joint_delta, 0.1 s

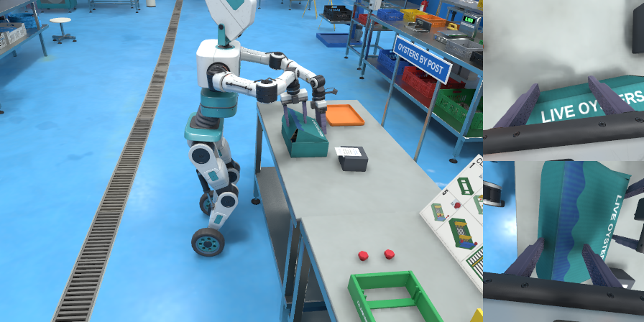R joints 97 47 -95 117 -95 83 -26, 447 -175 143, 19 2 -98, 98 10 19, 79. L joints 86 -11 -96 41 -93 71 59, 599 -88 68, 19 -12 -97, 9 -99 14, 100. Torso joints 357. Base. Camera 206 -1927 972, -2 85 -52, 100 3 2

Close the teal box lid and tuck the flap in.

R506506504512486496503499 L499499500499501500497501 B500500500
